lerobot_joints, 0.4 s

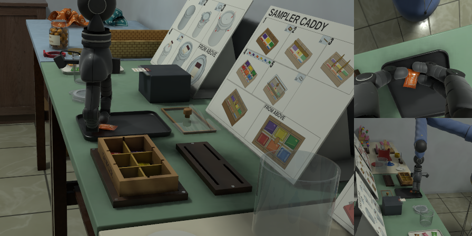R joints 104 20 -112 121 -68 3 99, 585 6 9, -1 0 -100, -1 100 0, 13, tips 0 -21 158, 15 8 159, -15 21 160. Torso joints 600. Camera 735 -1021 390, 2 95 -32, 100 0 6
{"j1.pos": 104.1, "j2.pos": 19.7, "j3.pos": -112.1, "j4.pos": 121.2, "j5.pos": -68.5, "j6.pos": 2.7, "j7.pos": 98.6, "grip.pos": 9, "thumb_x.pos": 0.0, "thumb_y.pos": -21.4, "thumb_z.pos": 158.5, "index_x.pos": 15.2, "index_y.pos": 7.5, "index_z.pos": 158.6, "middle_x.pos": -15.2, "middle_y.pos": 21.2, "middle_z.pos": 160.4, "t1.pos": 600.2}

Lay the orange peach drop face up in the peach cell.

{"j1.pos": 104.9, "j2.pos": 21.1, "j3.pos": -111.2, "j4.pos": 121.7, "j5.pos": -68.7, "j6.pos": 4.1, "j7.pos": 99.2, "grip.pos": 0, "thumb_x.pos": 0.0, "thumb_y.pos": -18.6, "thumb_z.pos": 157.0, "index_x.pos": 15.2, "index_y.pos": 8.1, "index_z.pos": 159.1, "middle_x.pos": -15.2, "middle_y.pos": 17.0, "middle_z.pos": 159.1, "t1.pos": 600.1}
